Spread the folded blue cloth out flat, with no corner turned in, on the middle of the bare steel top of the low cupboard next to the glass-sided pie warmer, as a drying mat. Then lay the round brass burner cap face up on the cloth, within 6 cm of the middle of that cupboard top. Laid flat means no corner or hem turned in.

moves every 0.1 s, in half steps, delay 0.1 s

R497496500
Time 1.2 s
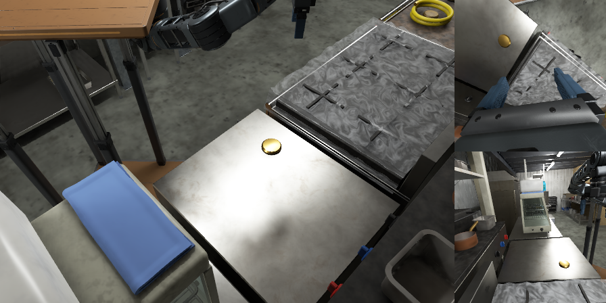C551 R552665523500600500502500600094e482630474

R489494489501504499500
R475490472501510496496
R458486449503516492500
R444482432503522489497
R437478419504524487500
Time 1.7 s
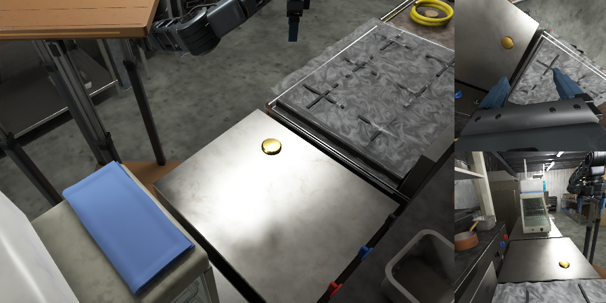C551 R544662512506600501514498599087e469629465

R435478418506524489497e410522440
R434480416506526489500e417544442
R434480416504526487497e427560446
R434478416504526487500e421550455
R434478416506526489500
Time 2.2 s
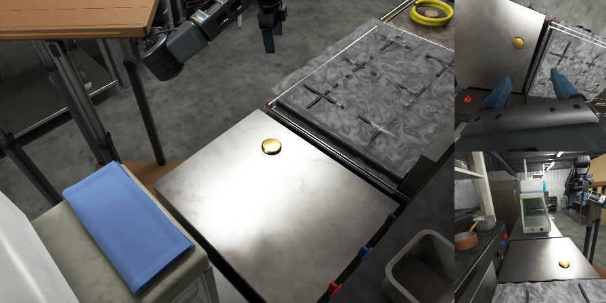C551 R527657489519598503537490592081e445640449

R434478416506526489500e397506478
R434478416504528487495e390496488
R435478418504526487500e393500494
R435478418504526487497e404510497
R434478416504526487500e412518500
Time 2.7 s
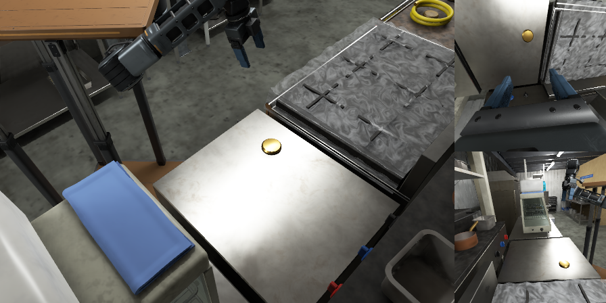C551 R509652465532595502557479579073e416642446

R432478415504526487497e418520503
R434478416506526489500
R434478416504526487497e419502515
R434478416504526487500e416492524
R434476416504526487497e431500521
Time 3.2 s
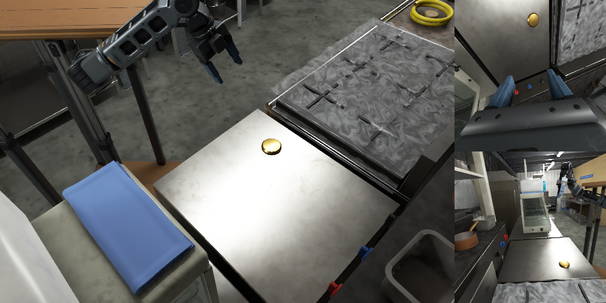C551 R491647441543590497572468561067e393645449

R434478416504526487500
R434478416504526487500
R432478415504528487500
R434478416503528489495
R434476416503526489500
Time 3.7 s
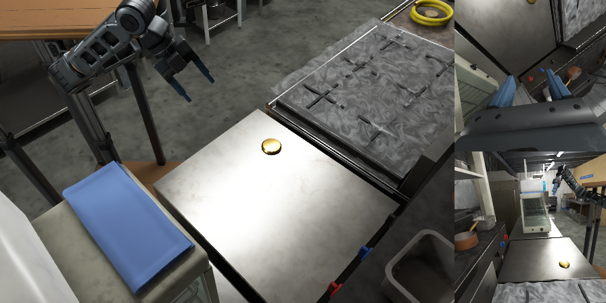C551 R473641417552585489581456540059e380648452

R432476415504526487497
R432478415504526487500
R432478415503526486497
R431480416503528486500
R430482415504528487500
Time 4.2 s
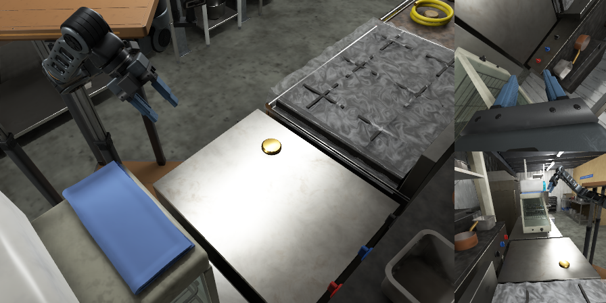C551 R453636390558578478581443514053e375649455

R435486423504530487500
R444490435504532484500
R449494443506534483500
R455496452506534483500
R456498456504534484500e493526499
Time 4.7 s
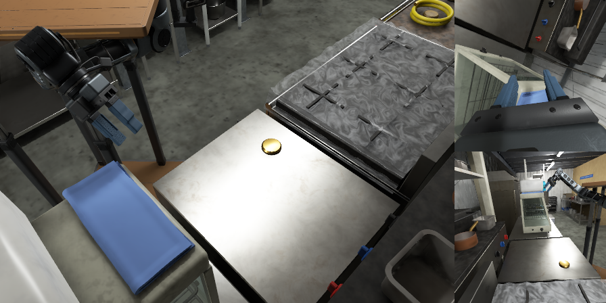C551 R440634374561572465573433489053e373650456

R456500459504534484500e497534494
R458504460506532483500e494526494
R455502460506532483500e494524497
R455504460506534483500e497524494
R459504465506532486500e500524497
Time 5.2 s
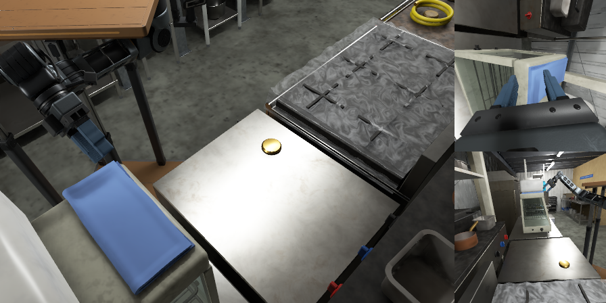C551 R428636362558565450554424464053e372658454

R466502472503526489500e499518499
R476500479503520492500e500512500
R483498489503512494500e503506497
hold
hold
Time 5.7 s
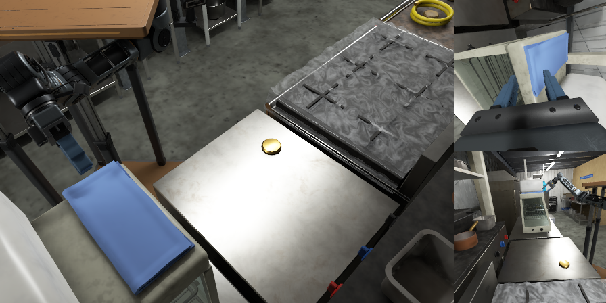C551 R422637356554562443543422454053e373660454

hold
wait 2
R497494506
R497492506
hold
hold
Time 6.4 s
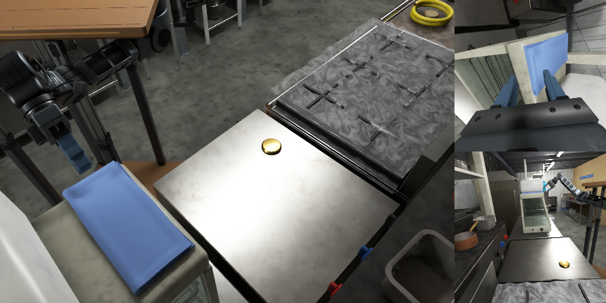C551 R422636357554562443543422455053e372660454

R509504492494502494500
R517512480489502491500
R518518479489502491500
R513518484492500491500
R507520493
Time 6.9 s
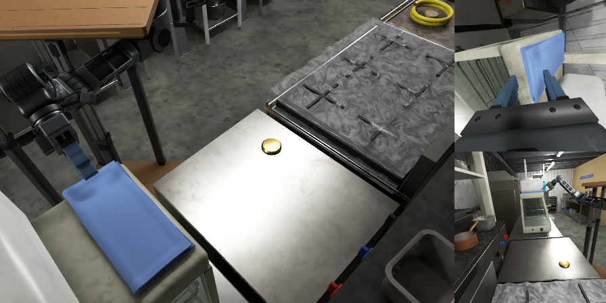C551 R426641352557554439537416460053e373668453

R500520500
R490512510e494522503
R483502517e494522503
R483496520e494520503
R484492518500500500483e494512503
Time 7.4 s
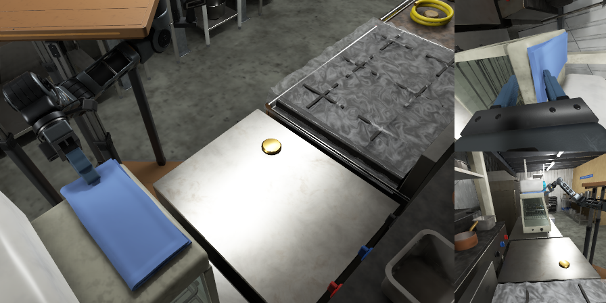C551 R424644354557554438537416461053e372673453

R491486508e503500500
R500472500500500500467
R506468497
R504470499
R500480500
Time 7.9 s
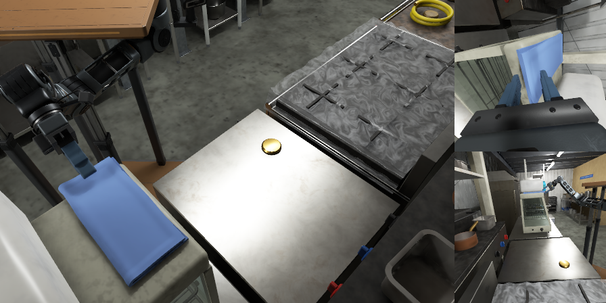C551 R425638354557554438537416460032e374669452

R499490501
hold
R499496504500500500480
hold
hold
hold
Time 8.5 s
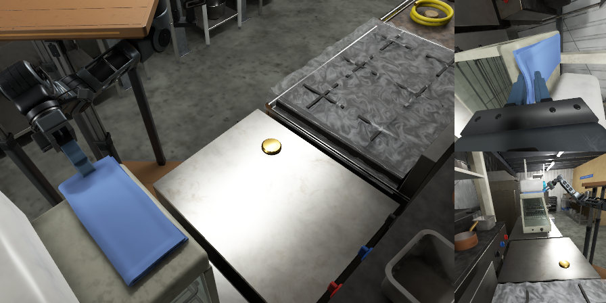C551 R425638354557554438537416460019e374668452

hold
hold
hold
hold
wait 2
R482486518504500504500
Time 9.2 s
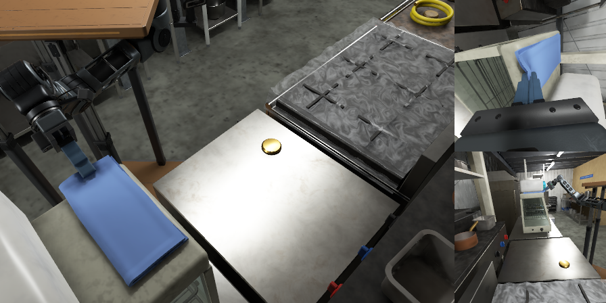C551 R425638354557554438537416460004e374668452

R467474538511500511500
R460470568517500517500e491470508
R464478592521500521500e501486501
R486494602524500521500e501492499
R511508599523500520500e500502500
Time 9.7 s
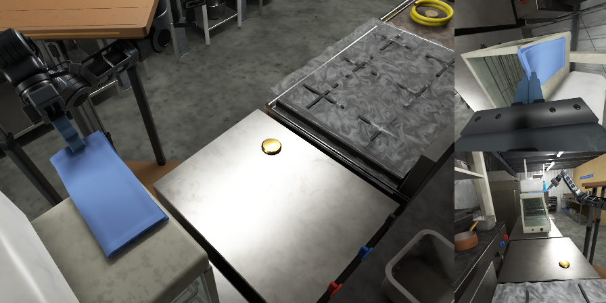C551 R417633373548571448548430448004e372663454

R546526569516500513500e503512497
R578540541510500507500e503510497
R593546526506500506500e501504499
R593546523504500504500e500498500
R596548523504500501500e504490499
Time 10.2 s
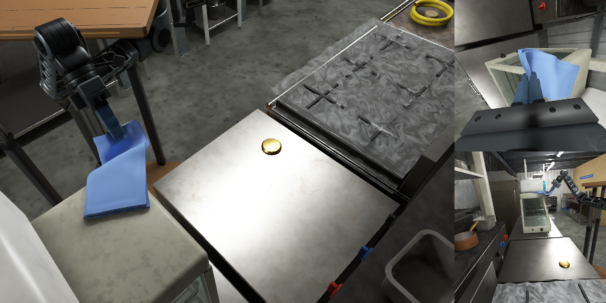C551 R438644384541579454553438442004e372665454

R595546521504500501500e517496492
R595546519504500501500
R596546520504500501500
R595548521506500503500
R593544520
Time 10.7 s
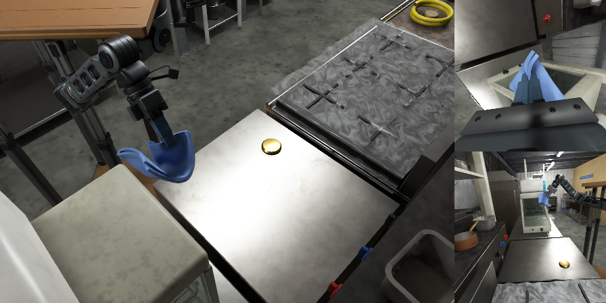C551 R465658389539581457554442439004e381667449

R592542519501500501500
R593542520501502501500
R596544520e564518479
R595542519499500499500e564522482
R596542517497500497500e564520485
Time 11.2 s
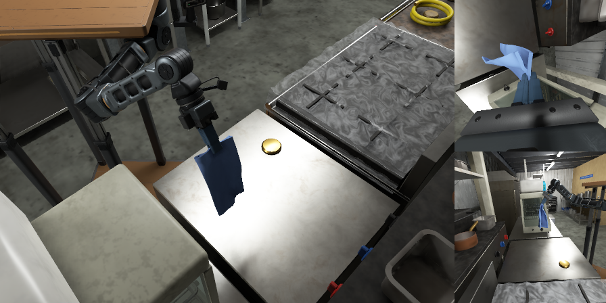C551 R492671394538582457554443439004e397671443

R595540516497502497500e565518486
R593538517497502497500e567512487
R593542517e568514492
R596540517497500497500
R595536519497502497500
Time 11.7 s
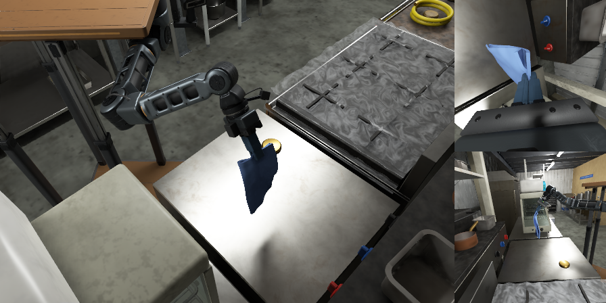C551 R522685398539580454552440439004e416675441

R595538519497502497500
R595538516497502497500
R596540517497502497500e582522509
R595540519497500497500
R595540519497500497500
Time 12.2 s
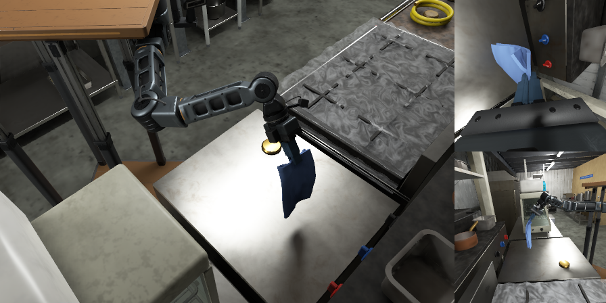C551 R546696402540579452551438440004e439679442

R595538516497502497500
R590538514497502497500
R585536514497502497500
R564524513497500497500
R542514509497500497500
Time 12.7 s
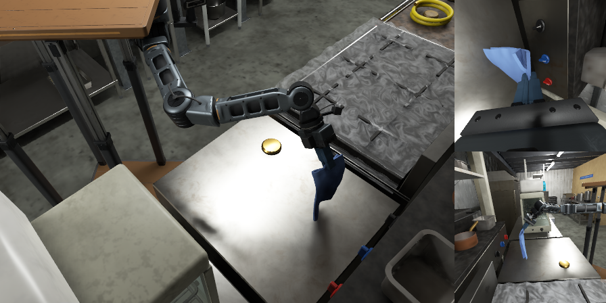C551 R570707406540577450549436441004e460681449

R520506503
R504498504
hold
hold
hold
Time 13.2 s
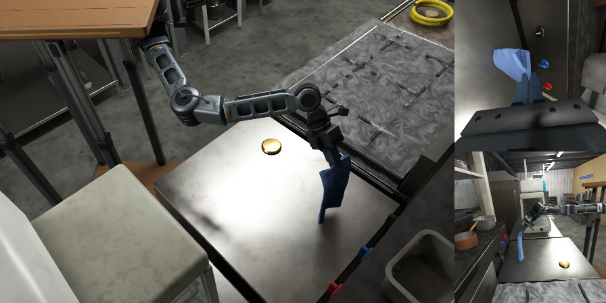C551 R573708406541576450549435441004e462681450

hold
R497494500
R496494499
hold
hold
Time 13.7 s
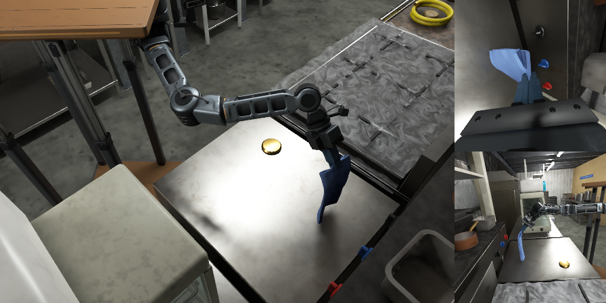C551 R573708406541576450549435441004e462681450

R499496501
hold
hold
hold
hold
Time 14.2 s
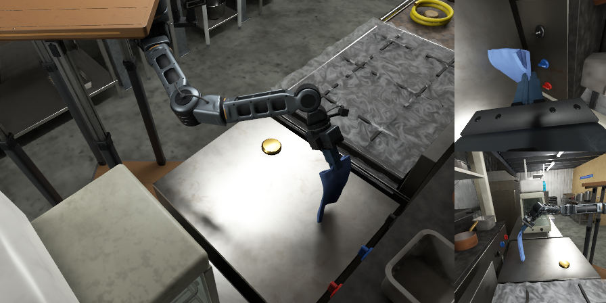C551 R573708406541576450549435441004e462681450

hold
hold
R486506517
R473520532
R460536545
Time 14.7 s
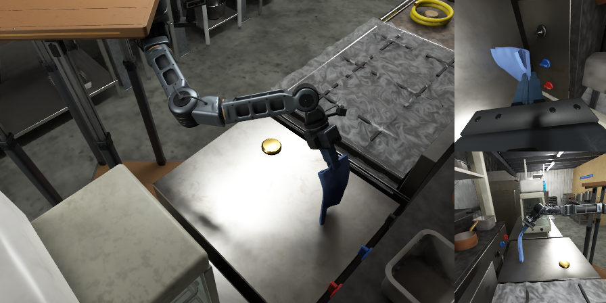C551 R570711409541576450548435441004e459684448

R453548555e453552490
R452558559
R453566558
R456572552
R459576549
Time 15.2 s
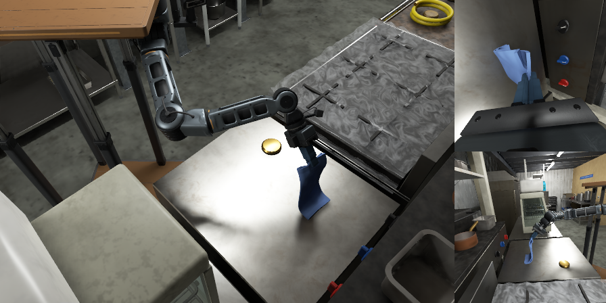C551 R558728424541576450548435441004e445698447

R460578548
R460580548501502501500
R462578547503500503500
R462578547503500503500
R459578549504500501500
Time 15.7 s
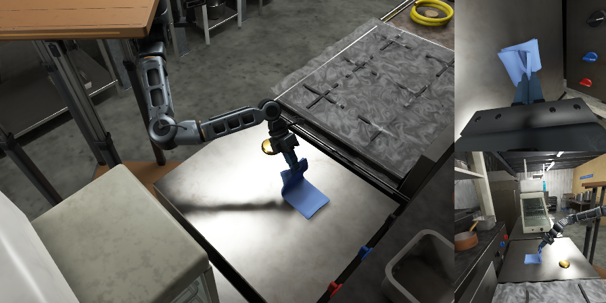C551 R548751437540577451549437440004e436713450

R459574549506500503500
R460558545e472546520
R462544547
R460530548
R460522548
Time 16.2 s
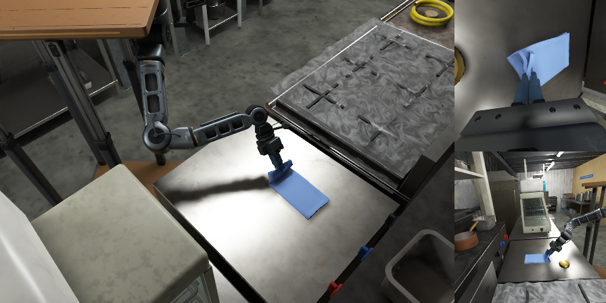C551 R537767450539579453550439439004e427725455

R466514539
R473510530
R486504517
hold
hold
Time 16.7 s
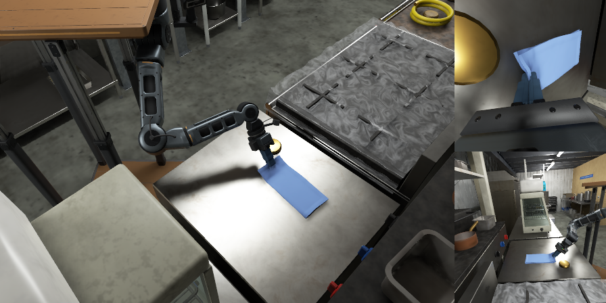C551 R532770457539579453550439439004e423728456

R499496501
hold
hold
R499498501
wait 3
R499496501501500501518
hold
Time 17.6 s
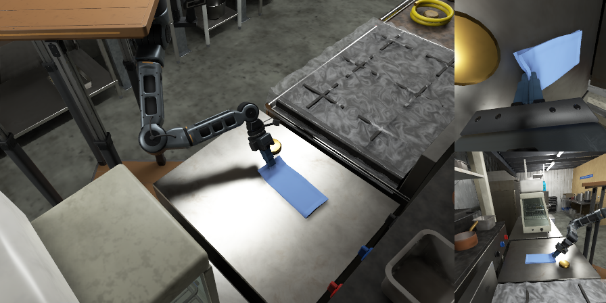C551 R532770457539579453551439439004e424728456

hold
hold
hold
hold
R491492511499498501500
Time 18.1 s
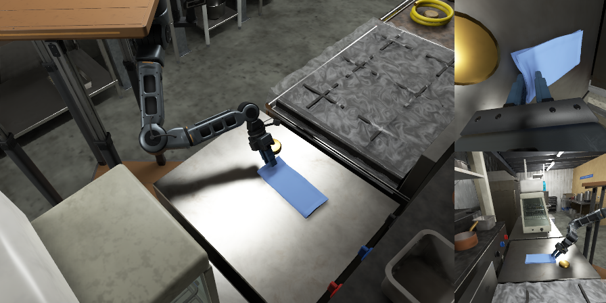C551 R532770457538580453551440438022e424728456

R477486528500492503500
R472478537501484507500
R480472537500476511500
R493472527500470514500
R503474517501468516500
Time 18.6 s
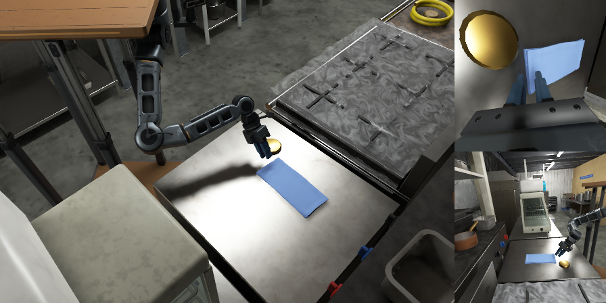C551 R527765465539583460566444449022e421722453

R508476509503466517500e513458479
R513478504503466517500
R516480501501466516500
R518484496503468514500
R524490490504468516503
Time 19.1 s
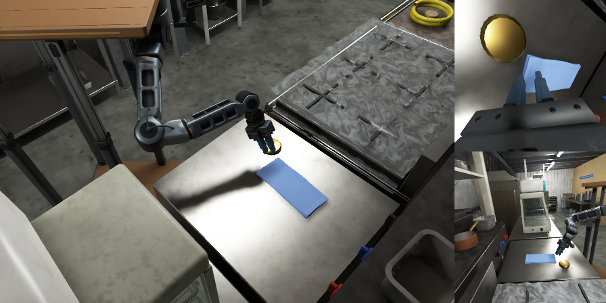C551 R531760465536589474586457473022e426709447

R527494485501466516500
R531498480501466516504
R533502476501466516500
R534502477501466516506
R533502476501468516500e545480503
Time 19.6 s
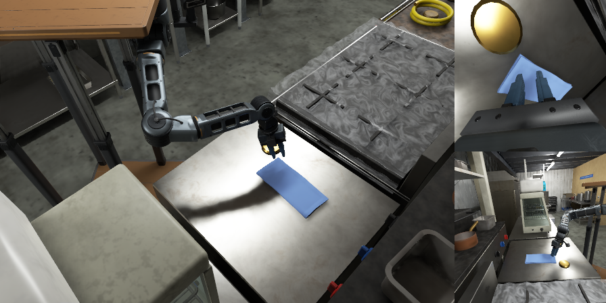C551 R540761459528595486596472502028e437699445

R533504476501468516500
R533504476501466516500
R531502475501466516503
R531504475501466516500
R533504473501466516500
